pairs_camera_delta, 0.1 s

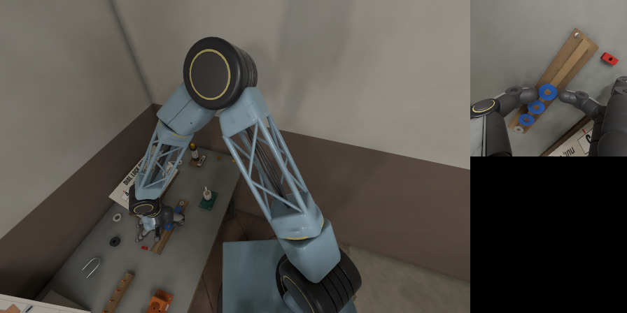R -300 314 784, 0 65 76, -98 17 -14, 34, tips 0 -31 158, 30 120 161, 0 27 160, -30 124 158. Base. Camera 819, 0 -65 -76

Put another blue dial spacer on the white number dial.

position x=+0 y=+0 z=+0 grip=-3 thumb thumb_x=+0 thumb_y=+2 thumb_z=+0 index index_x=+0 index_y=+3 index_z=-3 middle middle_x=+0 middle_y=+1 middle_z=+1 ring ring_x=+0 ring_y=+0 ring_z=-1 | base forward=+0 left=+0 turn_left=+0.0
